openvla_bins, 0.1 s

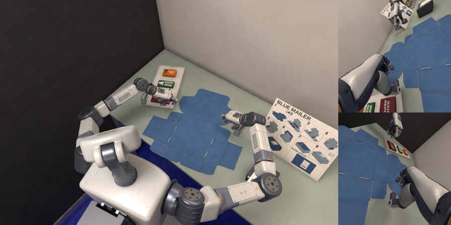R 326 71 1443, 2 48 88, -67 -65 37, 20, tips 16 23 107, 17 71 106, 6 44 73, -10 40 64, -21 39 58. L 2 -44 1563, 28 56 78, -96 12 26, 18, tips 16 -24 107, 17 -70 108, 6 -43 72, -10 -40 64, -22 -39 58. Base. Camera 1352, -12 -57 -81

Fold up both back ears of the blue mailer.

129 137 143 128 127 126 78 128 128 128 128 128 128 128 128 128 128 128 128 128 128 128 130 138 144 128 129 131 78 128 128 128 128 128 128 128 128 128 128 128 128 128 128 128 128 128 128
